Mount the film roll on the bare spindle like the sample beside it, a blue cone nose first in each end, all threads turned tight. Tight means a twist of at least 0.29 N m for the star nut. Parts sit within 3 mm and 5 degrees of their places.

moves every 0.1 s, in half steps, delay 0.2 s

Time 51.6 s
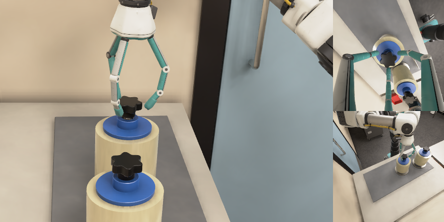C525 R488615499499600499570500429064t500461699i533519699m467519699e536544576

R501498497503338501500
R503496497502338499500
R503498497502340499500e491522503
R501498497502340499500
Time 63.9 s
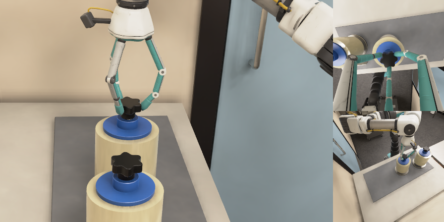C525 R488615499500600500555500584043t500473698i525512699m476517699e531552576

R508498497500660500500
R507498496500660500500e510480499
R505498496500660500500e512476498
R505498496500660500500
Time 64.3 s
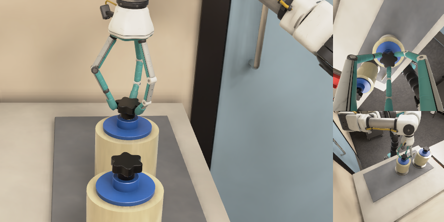C525 R488616499500600500599500513043t500473698i525513699m476516699e533549576

R504498494500660500500
R504498494500660500500
R504498494500648500500e511478496
R504498494500624500500
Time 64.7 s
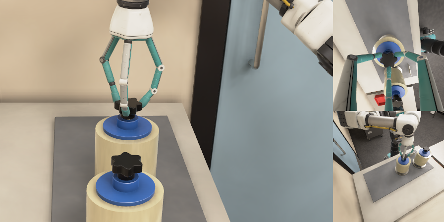C525 R488616500500600500574500432043t500473698i525513699m476516699e535545575

R503498495500590500500
R503498495500558500500
R503498495500534500500
hold
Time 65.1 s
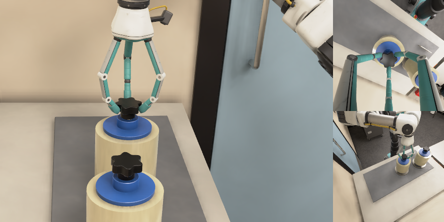C525 R488616499500600500511500401043t500473698i524513699m475516699e536542574

hold
hold
Ri461482484m539475483
hold
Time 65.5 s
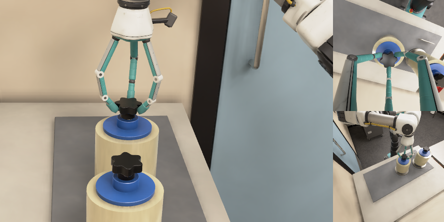C525 R488616499500600500496500400043t500473698i524513699m475516699e536541574

Rt500522494i470487490m530481489
R503498495500496500500t500508498i489495497m510493497
R503498495500492500500t500499500i501500500m499500500
R503498495500484500500t500499500i501501500m499501500
R501498497500474500500t500499500i501501500m499501500
R501498497500454500500t500499500i502501500m499502500
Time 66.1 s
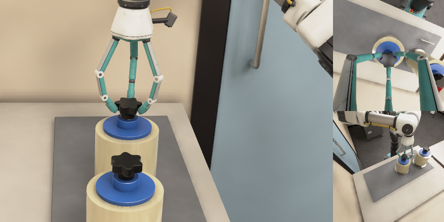C525 R488616499500600500498500400047t500470699i526513699m473516699e536541574

R501498497500430500500t500496500i505503500m496503500
R503498497500398500500t500492500i506504500m494503500e494518508
R504498499500370500500i505504500
R504496499501350502500t500497500m497500500
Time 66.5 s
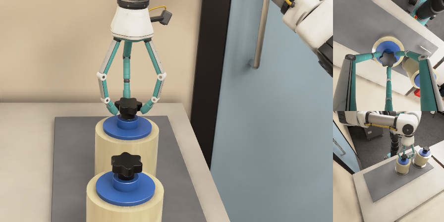C525 R488616499500600500524500403055t500466699i529516699m471519699e536543574

R504498499501342502500
R502498499500338500500e489528506
R502498499502338499500
R501496497500336500500
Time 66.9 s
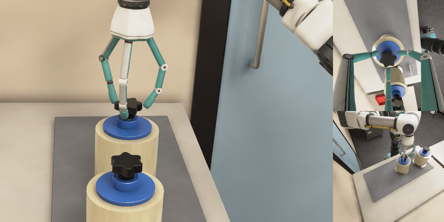C525 R488616499500600500580500440064t500461699i533519699m467519699e534546575

R504498499500336500500e494524508
R501496497500338500500
R504498499500338500500
R503496497500338500500e494522506
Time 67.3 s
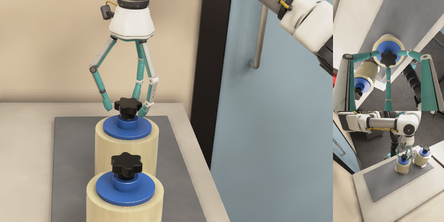C525 R488616499500600500594500534064t500461699i533519699m467519699e532550576

R503498497500336500500
R502496499500336500500
R504498499500336500500e496522508
R501498497500338500500
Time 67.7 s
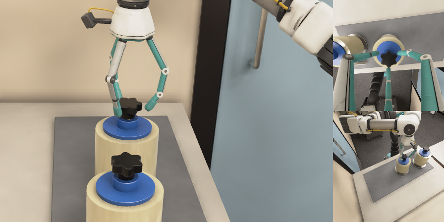C525 R488615499500600500544500590064t500461699i533519699m467519699e531553576

R501498497500338500500
R503496497500338500500e495520504
R503496497500336500500
R504498499500336500500
